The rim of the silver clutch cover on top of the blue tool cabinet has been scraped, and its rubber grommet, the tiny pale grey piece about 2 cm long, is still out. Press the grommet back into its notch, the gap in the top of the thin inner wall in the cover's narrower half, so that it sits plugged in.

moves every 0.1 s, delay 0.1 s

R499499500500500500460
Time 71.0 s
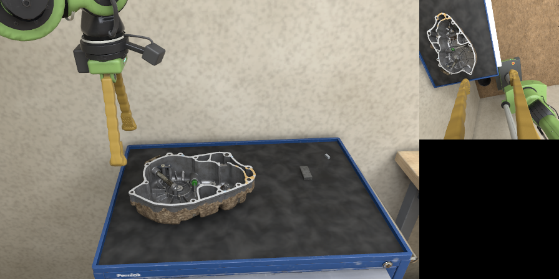C533 R466589375500600500502500400096e346522293

R504501504500498499460
R513503510500495498460
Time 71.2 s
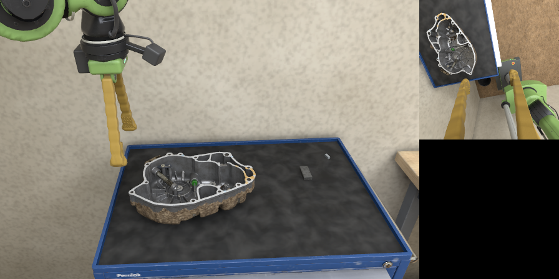C533 R466589375500600500503500400096e346522294

R524506517500492496500
R532508522501489495460
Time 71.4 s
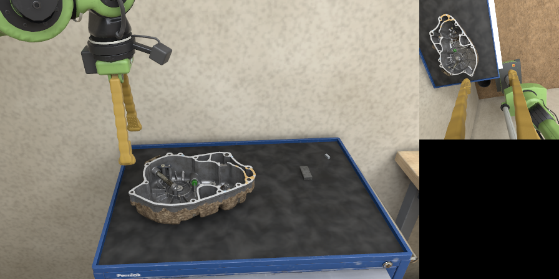C533 R468589376501600500506500400092e348522295

R538510526501487494460
R542511528501486494460
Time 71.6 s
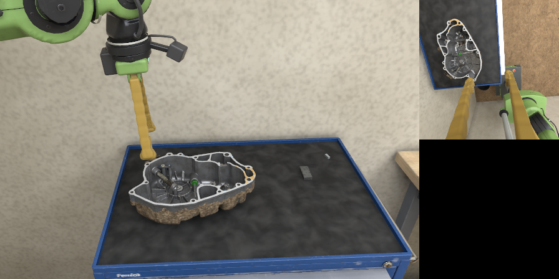C533 R477592382505600501516500401071e353521298

R543512529502485494460
R543512528502485493466
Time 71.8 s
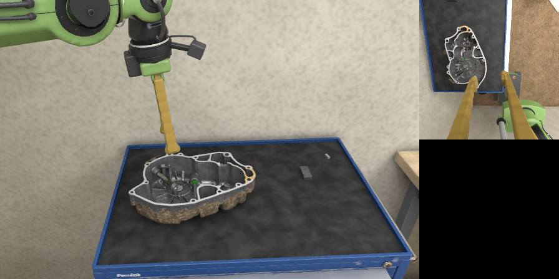C533 R486594388509600502526500403053e360521303

R543512528503486493500
R543513529503485493500
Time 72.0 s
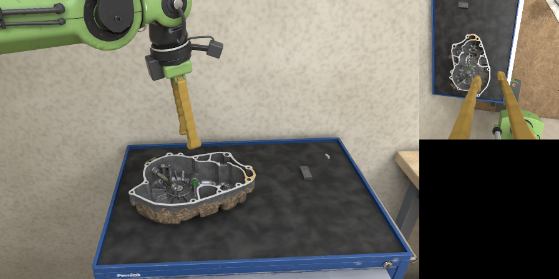C533 R495597394513599504536500407035e366521308

R543513528503485494500
R543513528503485494500
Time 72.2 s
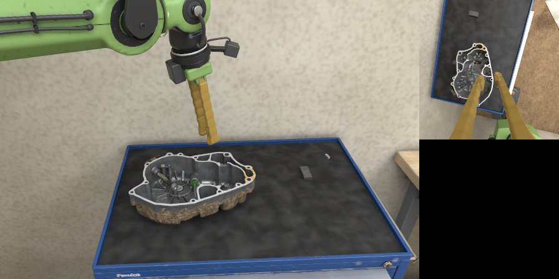C533 R505600400516598508546500411023e373522313

R544513528504486494500
R543513527505486494500
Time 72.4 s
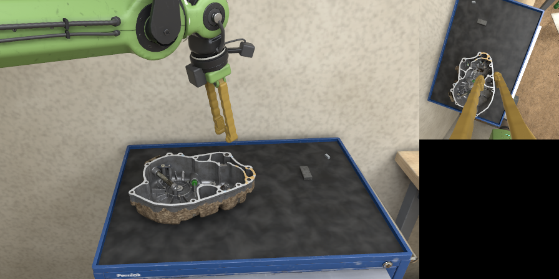C533 R514603406518598512555500417023e380524318

R543513527505485494500
R543514527505485494500
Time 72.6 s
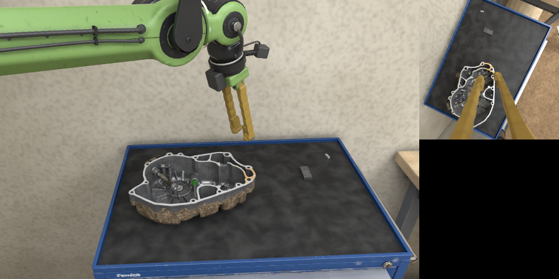C533 R523606412520597517564500423023e387526322

R542515528505485495500
R542515527505485495500
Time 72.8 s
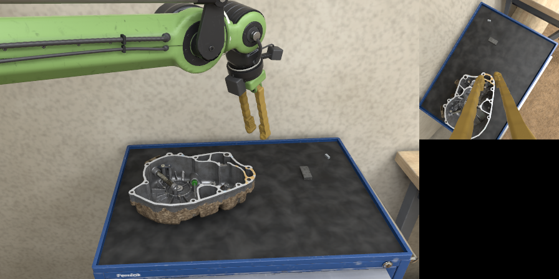C533 R532609418521595522572500430023e394528326

R542516527505485495500
R542516527506486495500
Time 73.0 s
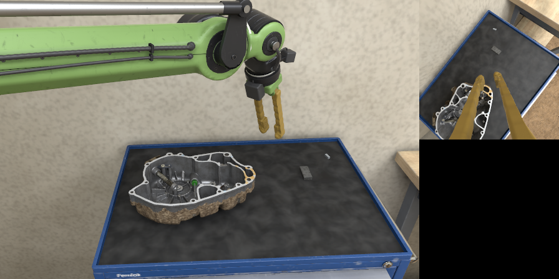C533 R542613424521594528579500439023e402532330

R541517527506486496500
R541518526506485496500
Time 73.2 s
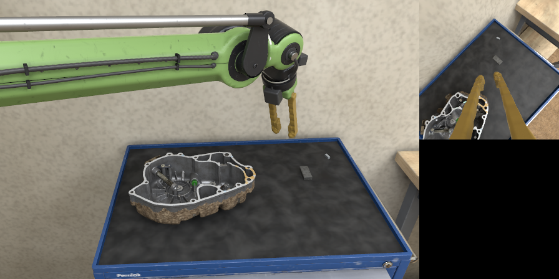C533 R550617430521592533585500447023e410536334

R541519526506485496500
R540519527506485497500
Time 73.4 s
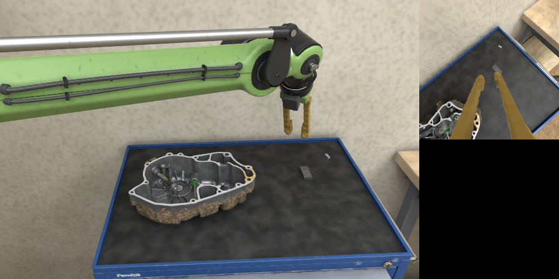C533 R559621435518590539590500457023e419542338

R538520526506486498500
R536522525507487498500
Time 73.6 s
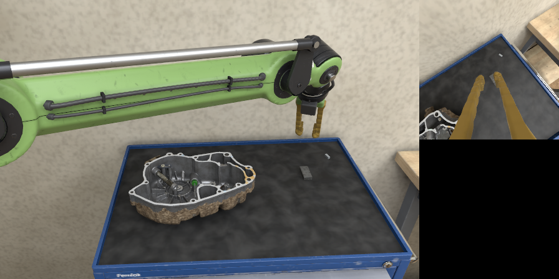C533 R566624440516589543594500465023e428549342

R532521523507488498500
R527521520506489498500
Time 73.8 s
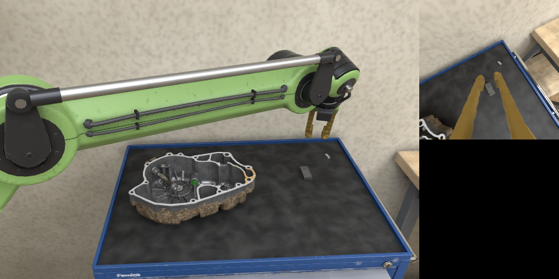C533 R574629445512587548597501474023e438558346

R524521518505490498500
R521522517503492499500
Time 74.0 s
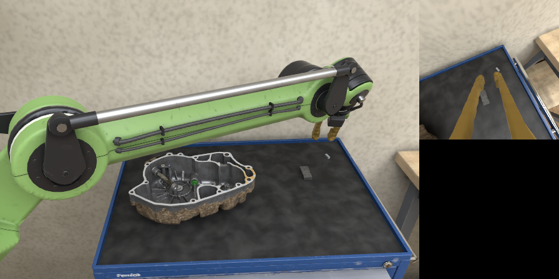C533 R581635450508584553599501484023e445568349

R520526518502496499500
R515526516
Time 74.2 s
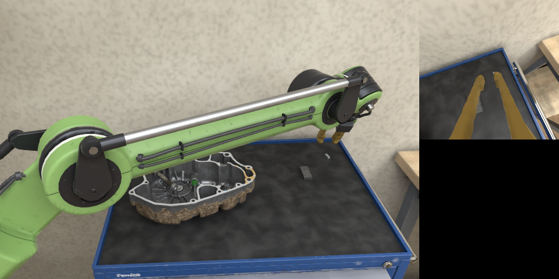C533 R586640454505583555599501489023e452577351

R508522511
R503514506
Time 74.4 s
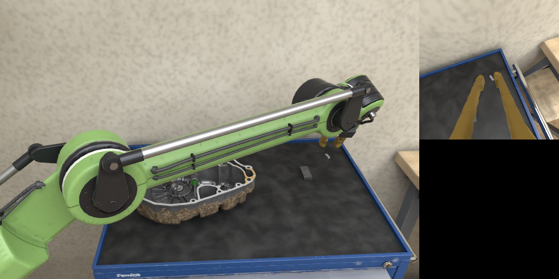C533 R589646457505583556599500490023e456585354

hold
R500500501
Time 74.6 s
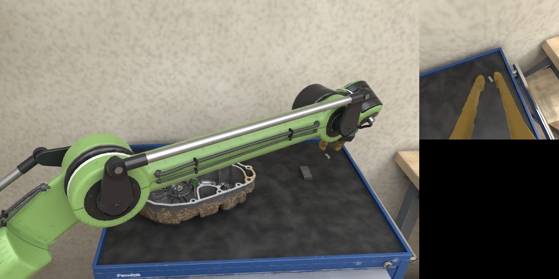C533 R589648458506583556599500489023e457588355

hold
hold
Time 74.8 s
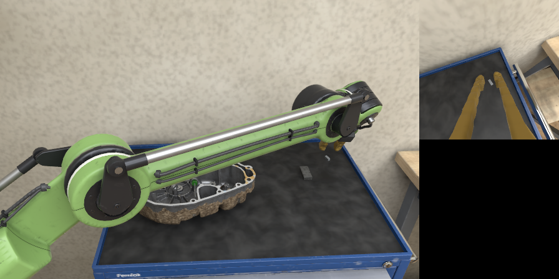C533 R589648458506583556599500489023e457588355

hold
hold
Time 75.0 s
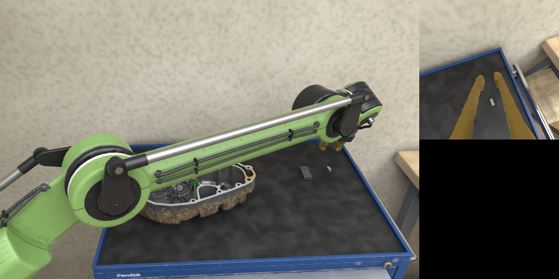C533 R589649458506583556599500489023e457588355

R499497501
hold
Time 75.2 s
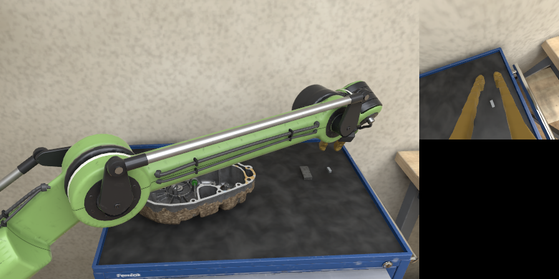C533 R589648458506583556599500489023e457588355

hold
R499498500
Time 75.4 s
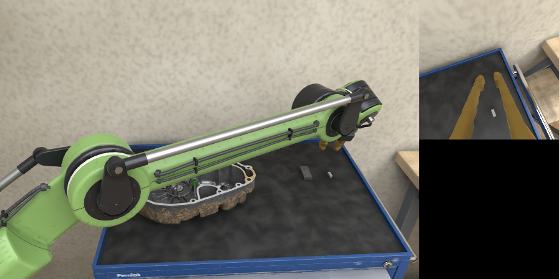C533 R589648458506583556599500489023e457588355

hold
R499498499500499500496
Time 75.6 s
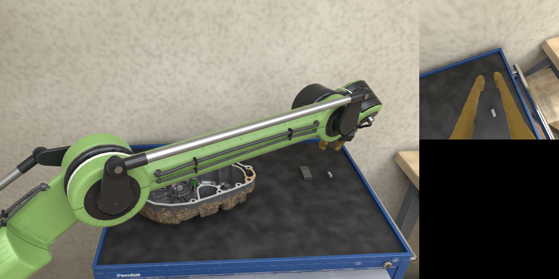C533 R589648458506583556599500489023e457588355

R498499494499496500500
R497500487499493500500
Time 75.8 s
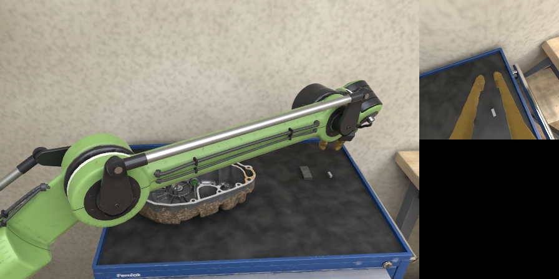C533 R589648458505583556600500490023e457588355

R495500480499490500500
R495501477498489500500
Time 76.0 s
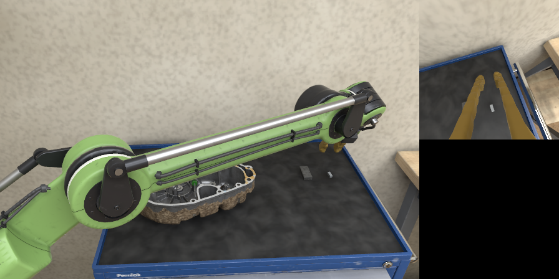C533 R588648455502583555600500496023e457588354

R494502477498488500500
R494503477498489500500
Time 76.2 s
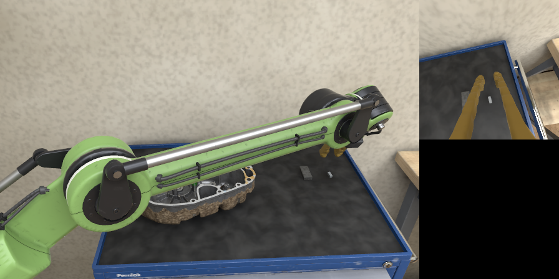C533 R587649450498584554600500504023e458587352

R495505476499493500500
R496507479
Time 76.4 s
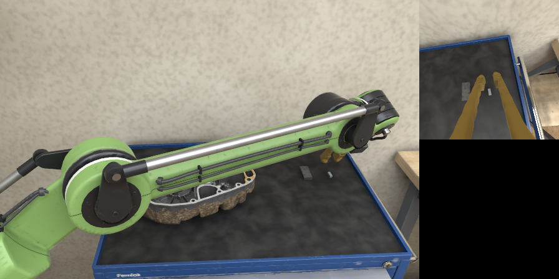C533 R586650445494584553599500512019e458586350

R497510486
R499512491
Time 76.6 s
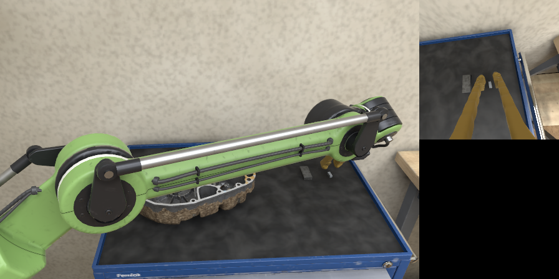C533 R585652440494584553599500513019e458583348

R499511496
R499508498
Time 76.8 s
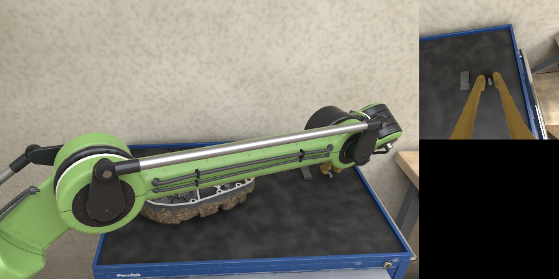C533 R585655439494584553599500513019e457582347

R499504500
hold
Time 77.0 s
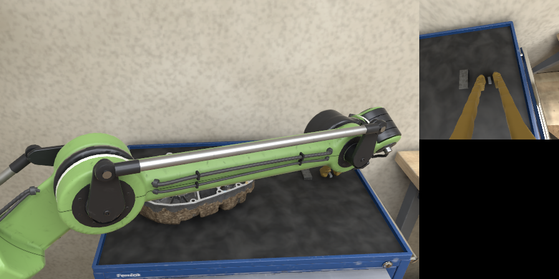C533 R585657439493584553599500513019e458582347

hold
hold
